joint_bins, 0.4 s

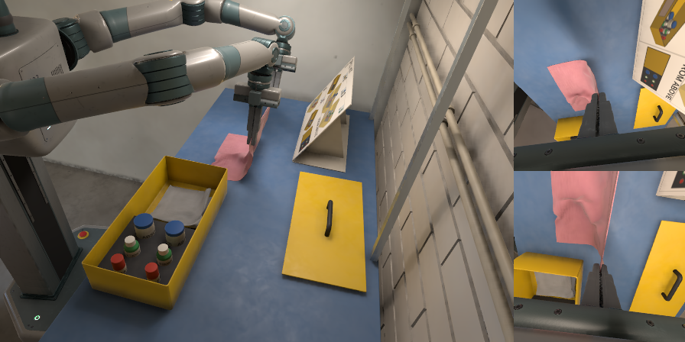R joints 104 -5 -107 59 -72 94 -18, 671 49 167, -5 -21 -98, 98 -20 -1, 2. L joints 102 39 -113 55 139 -83 87, 727 310 165, -11 -52 -85, 98 -21 0, 2. Torso joints 645. Base. Camera 684 -831 765, 1 78 -63, 100 4 6

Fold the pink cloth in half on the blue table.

121 124 126 111 125 126 116 1 118 115 132 101 128 121 118 11 128 128 128 128
